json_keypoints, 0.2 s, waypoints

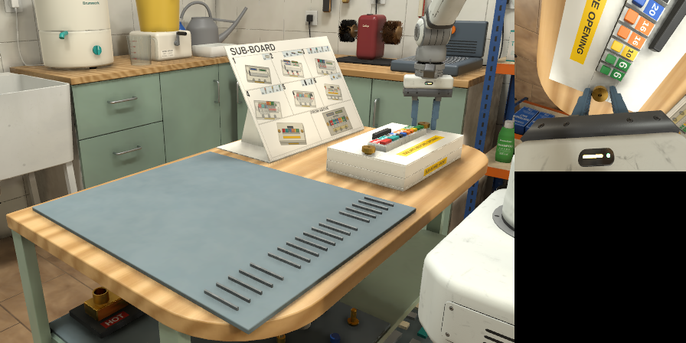R 450 -493 73, -1 0 -100, 89 46 -1, 35. Base. Camera -10 674 373, 62 -71 -34, -76 -65 -1
{"arm": {"points": [451.7, -493.0, 192.5, 425.9, -505.7, 72.8, 474.4, -480.3, 72.2]}, "base": [0.0, 0.0, 0.000]}

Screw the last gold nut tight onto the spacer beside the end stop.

{"arm": {"points": [451.5, -493.0, 192.7, 425.8, -505.8, 73.0, 474.3, -480.4, 72.4]}}
